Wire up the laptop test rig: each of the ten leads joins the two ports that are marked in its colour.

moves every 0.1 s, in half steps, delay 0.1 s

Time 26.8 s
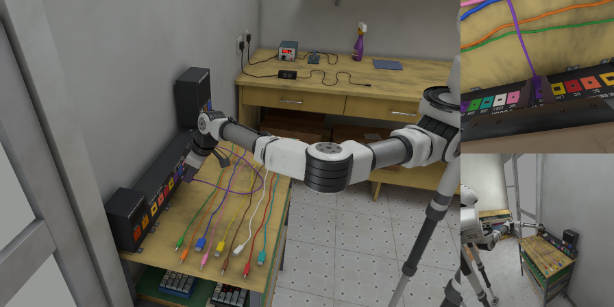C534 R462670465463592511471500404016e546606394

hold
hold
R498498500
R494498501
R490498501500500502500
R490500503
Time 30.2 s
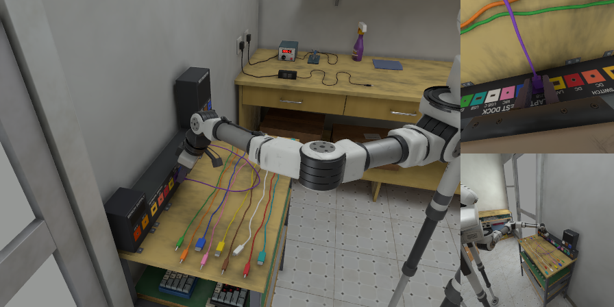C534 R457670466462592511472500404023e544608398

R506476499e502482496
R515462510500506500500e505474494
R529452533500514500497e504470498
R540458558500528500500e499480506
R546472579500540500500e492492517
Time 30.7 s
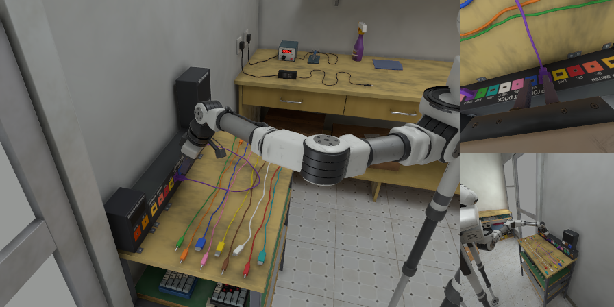C534 R462660473463592515462500408023e545602397

R547488587500548500500e490506521
R545496587500552500500e490512523
R540500579500552500500e489514525
R538500576500550500500e487512533
R539500572500550500500e489514531
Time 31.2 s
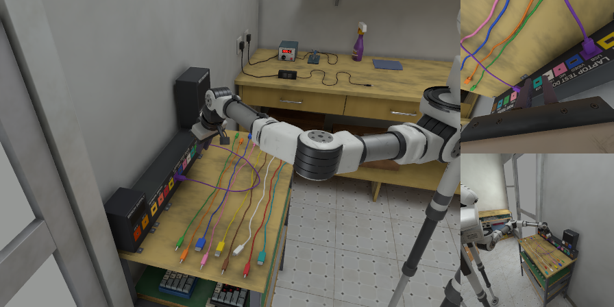C534 R474659495474592529425500434020e542605404

R539502568500550498500e489520533
R537502568500550498500e488518539
R537502568500552500500e487512545
R539502568500552500500
R541500571500550500500
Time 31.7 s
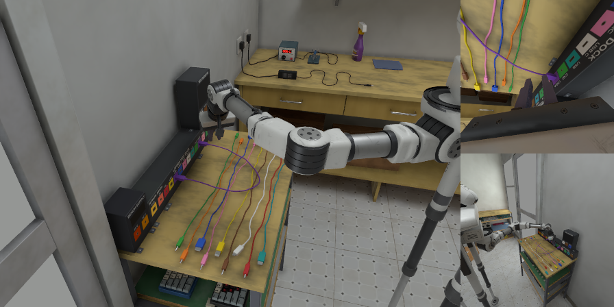C534 R484659513491592538403500476020e539609415

R543500575500550500500
R544502579500552500500
R547504587500550500500
R554508598500546500500e496502592
R550514598500534502500e501500589
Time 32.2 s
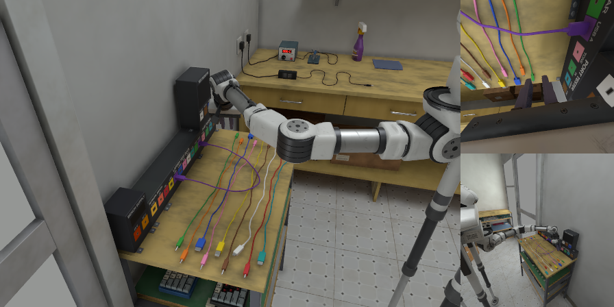C534 R497660535509592538402501522020e537613435

R541524585e505506573
R526534559e505514547
R509536529500500500500
R499528508
R498514502
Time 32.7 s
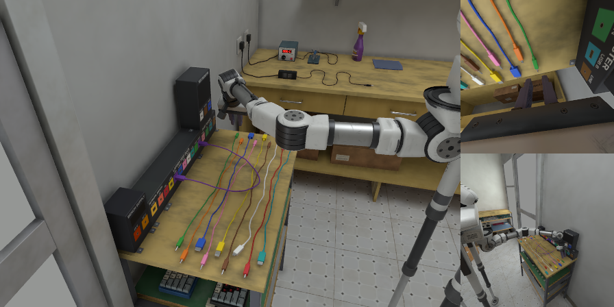C534 R503667549511592537404501529020e538615447

hold
hold
hold
R500512500
R500526500
R500542498
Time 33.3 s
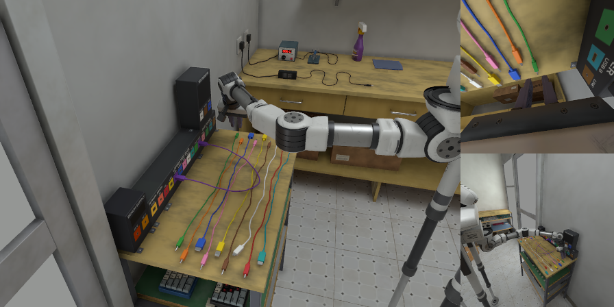C534 R502670549511592537404500529020e538616447

R500550498500498500500
R502546498
R500536500e502514498
R500520500e500504502
hold
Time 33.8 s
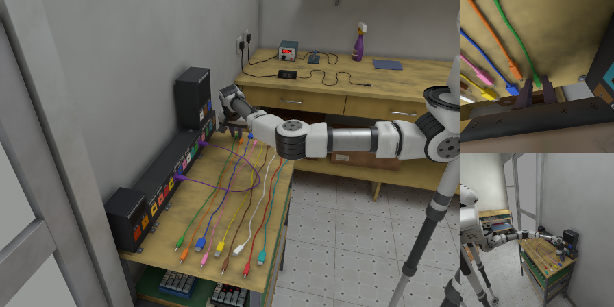C534 R503680549511592537404500528020e538622447

hold
R500502500500500500480
hold
hold
hold
hold
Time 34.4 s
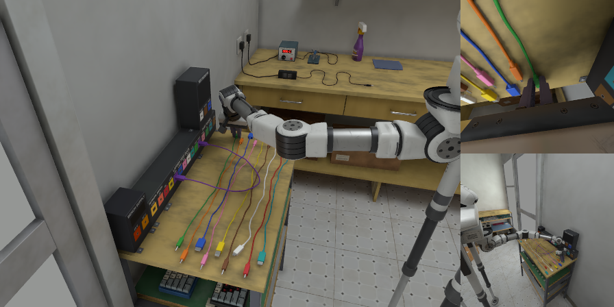C534 R503680549511592537404501528010e538622447

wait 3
R498488500500498500500
R498474498500494500500
R498462496500482500500
R499460494500470500500
R497458494500460500500e495466475
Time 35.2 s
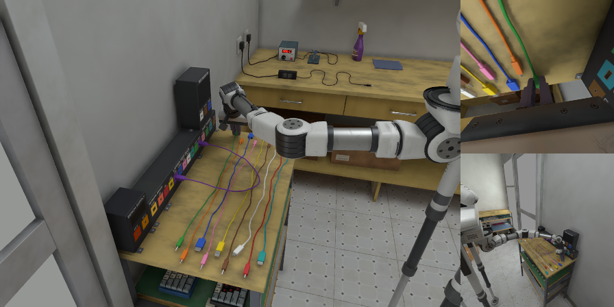C534 R503676548509592537402501522010e538620445

R495458493500454500500e497462474
R493460491500450500500e498458480
R495464491500450500500
R493468487500448500500
R491470485500448500500
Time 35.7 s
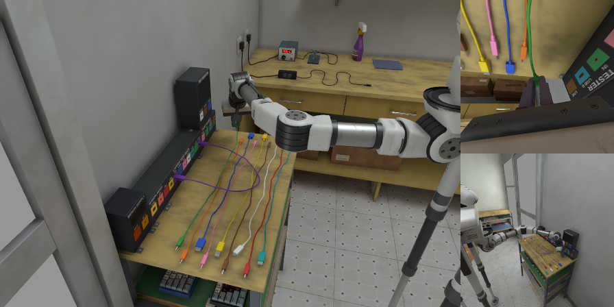C534 R501665546490592537403500475010e537608438

R488474479500450500500
R487482474500450500500e503466486
R485490470502450498500e501472488
R483498470500450498500e503476490
R479508470500448500500
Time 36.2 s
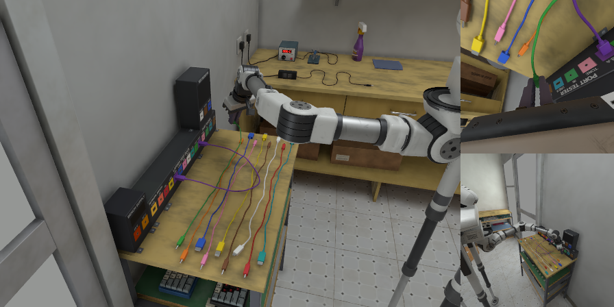C534 R497660539475592529425500434010e538601435

R477516473500448500500
R474522483500450500500
R471530493500452500500
R468536503500458500500e502510540
R463534506500470500500
